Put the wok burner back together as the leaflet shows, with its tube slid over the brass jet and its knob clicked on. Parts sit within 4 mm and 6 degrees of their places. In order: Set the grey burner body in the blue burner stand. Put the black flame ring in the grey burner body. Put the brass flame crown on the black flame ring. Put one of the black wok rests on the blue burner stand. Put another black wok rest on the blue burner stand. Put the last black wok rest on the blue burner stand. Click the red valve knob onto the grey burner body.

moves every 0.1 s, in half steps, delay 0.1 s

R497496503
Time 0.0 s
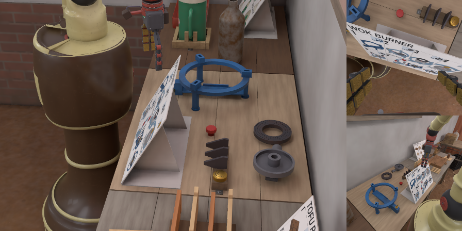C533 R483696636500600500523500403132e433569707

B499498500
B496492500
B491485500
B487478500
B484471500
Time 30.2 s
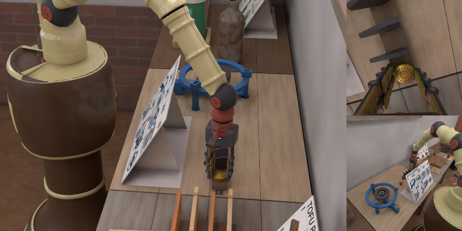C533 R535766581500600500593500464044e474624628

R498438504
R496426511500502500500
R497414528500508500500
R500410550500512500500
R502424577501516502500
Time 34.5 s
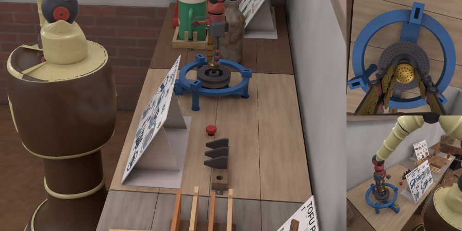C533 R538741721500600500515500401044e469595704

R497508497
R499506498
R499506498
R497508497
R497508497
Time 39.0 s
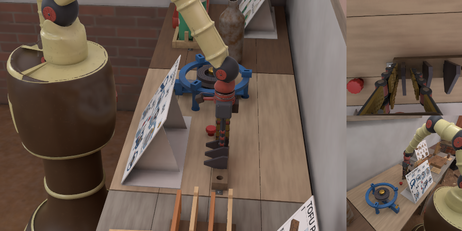C533 R539765618500600500490500401027e478615648

hold
hold
hold
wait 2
R498496504
hold
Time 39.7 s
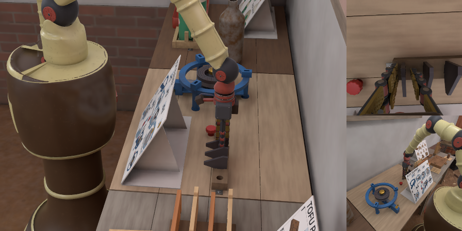C533 R539765618500600499490499401027e478615648

R497496503
hold
hold
R498496501500500500473
hold
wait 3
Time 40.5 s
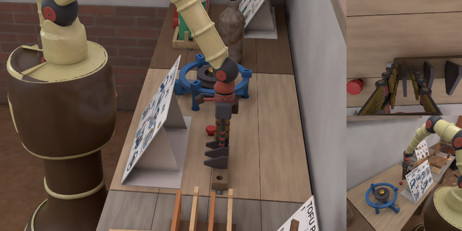C533 R539765618500600499490499401020e478615648

hold
hold
hold
hold
hold
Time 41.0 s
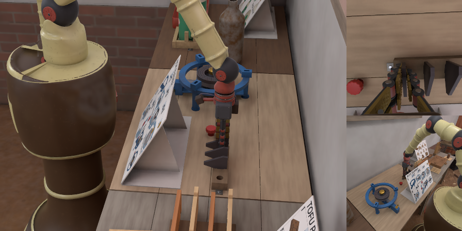C533 R539765618500600499490499401007e478615648

hold
hold
hold
hold
R496478501
R497460503
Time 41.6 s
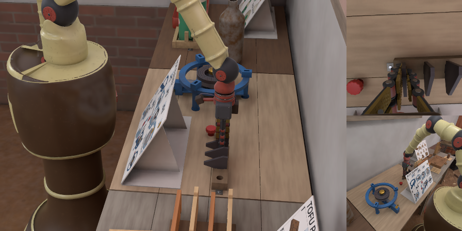C533 R539765618500600500490499401007e478615648

R503450516
R507450533
R517456561
R525460583
R527466595
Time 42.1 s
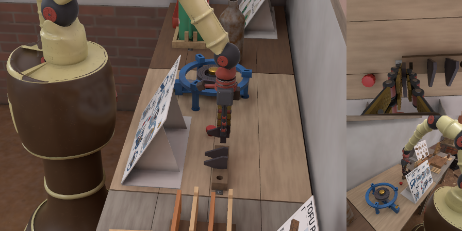C533 R542753627500600499489499401007e476606657

R528468593
R527470595
R527468595
R528468596502500499500
R528470596
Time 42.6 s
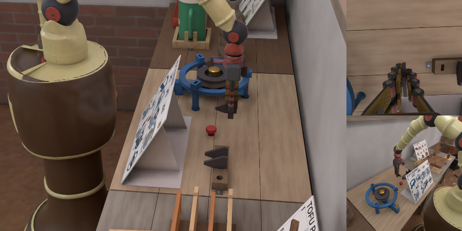C533 R550746654500600499490499401007e477602671

R528470596
R528470596
R528470596
R528470596
R528470596
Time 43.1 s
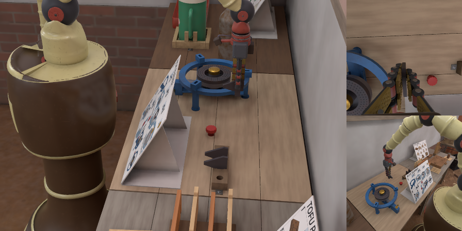C533 R558739680500600499489499401007e478601685

R528472596
R528472596
R530474595
R526482590
R524490582
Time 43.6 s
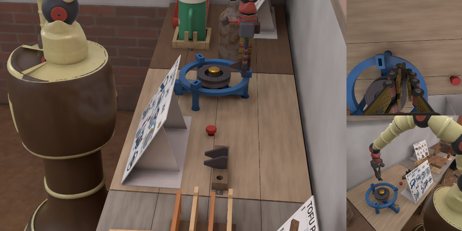C533 R567732707500600499489499401007e481603698

R516504557
R507516528
R501512507
hold
R497494497
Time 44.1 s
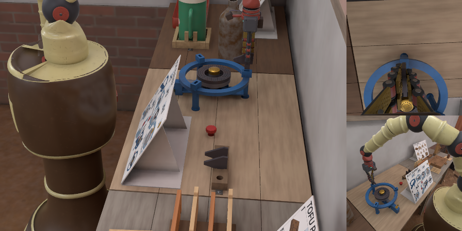C533 R570735718500600499489499401007e484606702

hold
hold
hold
hold
R499496496
hold
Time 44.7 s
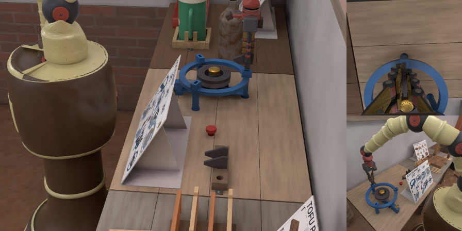C533 R570735718500600500489500401007e484606702

hold
hold
R496496498
R496498498
R497500497500502500500
R497504497
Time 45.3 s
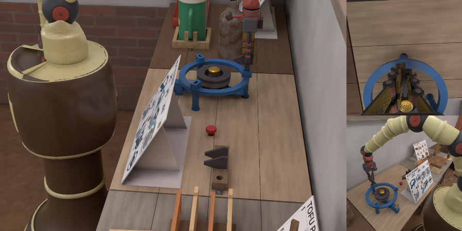C533 R570735717500600500489500401007e484606702

R499506498
R497508500
R497508500
R496512498
R496516498
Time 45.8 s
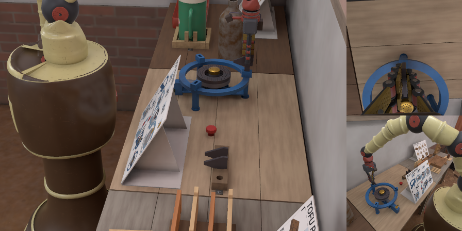C533 R570737717501600499489499401007e485608702

R500498500
R499498498
hold
hold
hold
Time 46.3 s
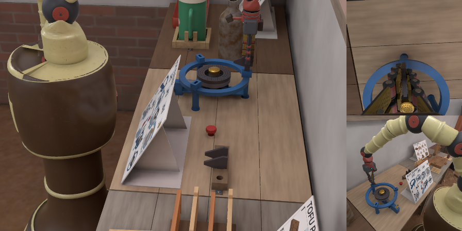C533 R570737718500600500489500401007e484608702

hold
hold
R496490495
R497488497
R496488498501500502500
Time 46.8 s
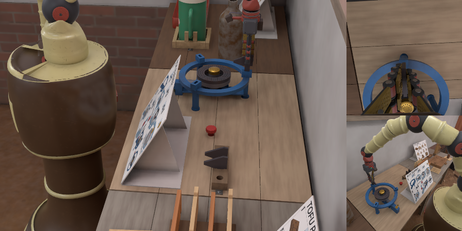C533 R570736717501600500489500401007e484607702

R497490500504498499500
R497496500
R497502500
R497506500
R499508498
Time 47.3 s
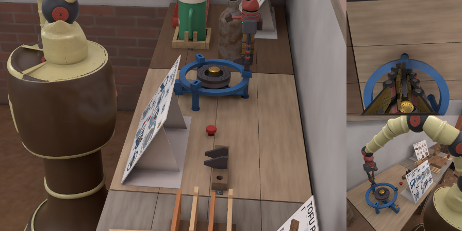C533 R570737717501600501489502401007e484607701

R499508498
R497508497
R497506497
R497506500
R497506500
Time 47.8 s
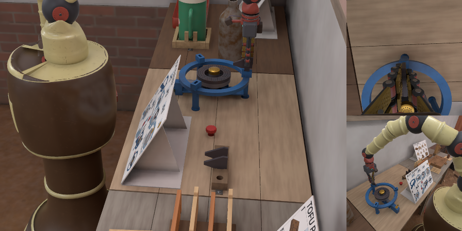C533 R570740717501600502489502401007e485608701

R499508498
R497506497
R497502497
R499498498
hold
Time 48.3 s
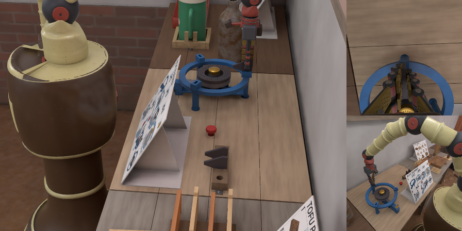C533 R570742717501600502489502401007e486610702

hold
R499496498500500500515
hold
hold
hold
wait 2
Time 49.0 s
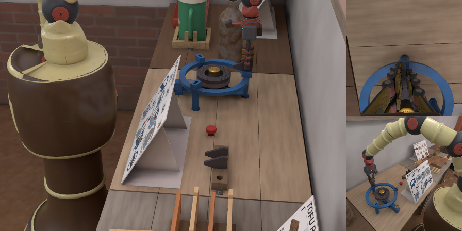C533 R570742717501600501489501401012e486610702

R496498498
hold
R499492498
R499474498
R497452497500500500505
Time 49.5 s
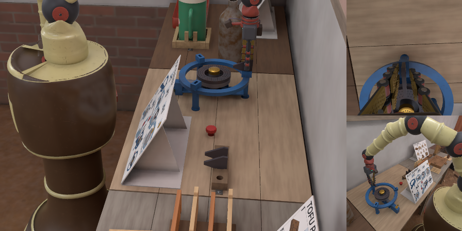C533 R570741717501600501489501401022e485609702

R495426488
R488418471
R480442439
R473476408
R470502395
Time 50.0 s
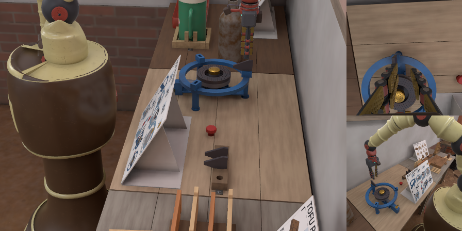C533 R567726708501600501489501401027e479600697

R469514393
R468520396
R468520399
R468520399
R468520399
